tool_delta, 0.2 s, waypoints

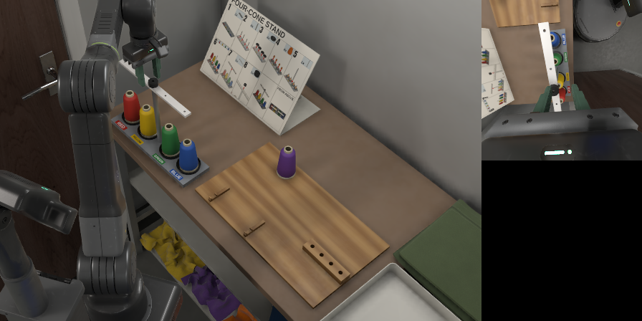R -228 1168 1286, 0 100 0, -75 0 -66, 39. Base. Camera 1469, 1 76 65, 100 -1 0

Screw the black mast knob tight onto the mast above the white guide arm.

R485483512500500483500 B500500500
